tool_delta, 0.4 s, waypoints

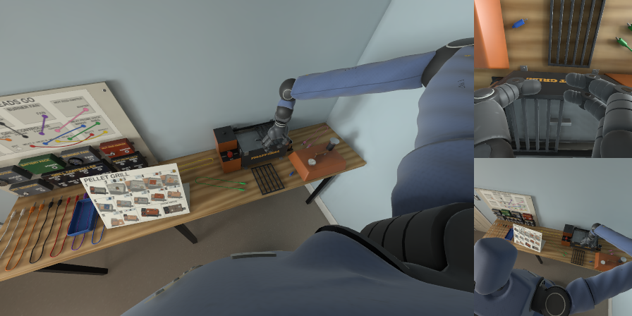R 214 707 625, -1 100 0, -95 -1 -30, 37, tips 0 -30 159, 15 29 160, -15 29 160. Base. Head -14 52. Camera 847, 0 79 62, 100 0 0

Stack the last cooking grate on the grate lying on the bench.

R381461474501500500500t500500500i500500500m500500500 B500500500
